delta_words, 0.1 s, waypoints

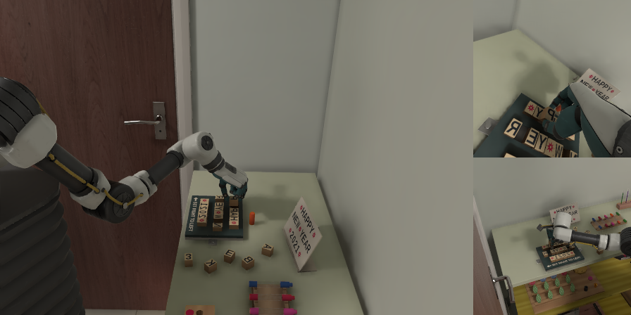R 9 700 1067, 0 100 5, 100 0 0, 13, tips 15 27 124, 15 64 125, 7 45 62, -10 42 56, -22 42 51. Base. Camera 1583, 1 46 89, 100 -2 0

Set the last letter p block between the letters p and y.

R right 1 down 5 near 1 tipaway 5 close 13t501514497i502488496m500500500r500500500l500500500 B499500500
